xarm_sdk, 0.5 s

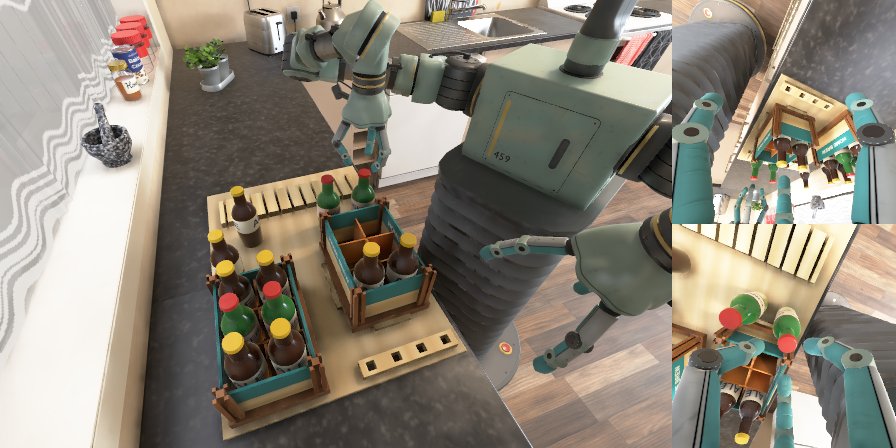R 323 -241 213, 1 0 -100, -85 53 -1, 52, tips 0 -34 146, 29 17 147, -29 17 147. L 409 164 242, 3 -34 -94, 83 53 -17, 142, tips 0 82 147, 71 -41 147, -71 -40 147. Base. Camera 743 155 607, -45 -53 -72, -75 66 -2
right.set_servo_cartesian([323.1, -241.1, 213.4, -179.5, 0.3, -122.3])
right.set_gripper_position(309)
right.move_thumb(0.0, -33.8, 146.4)
right.move_index(29.3, 17.0, 146.9)
right.move_middle(-28.9, 17.3, 147.0)
left.set_servo_cartesian([409.0, 163.6, 242.3, -170.0, 17.0, 125.8])
left.set_gripper_position(850)
left.move_thumb(0.0, 82.4, 146.9)
left.move_index(70.7, -40.7, 146.6)
left.move_middle(-70.6, -40.5, 146.9)
base.move(0.0, 0.0, 0.0)

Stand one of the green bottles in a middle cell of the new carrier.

right.set_servo_cartesian([320.2, -243.9, 194.2, -179.9, 0.1, -122.9])
right.set_gripper_position(310)
right.move_thumb(0.0, -33.9, 146.4)
right.move_index(29.9, 17.3, 146.8)
right.move_middle(-29.0, 17.4, 146.9)
left.set_servo_cartesian([409.5, 164.3, 242.0, -170.0, 17.0, 125.7])
left.move_thumb(0.0, 82.3, 146.9)
left.move_index(71.4, -40.8, 146.9)
left.move_middle(-71.0, -40.6, 146.7)
base.move(0.0, 0.1, 0.0)
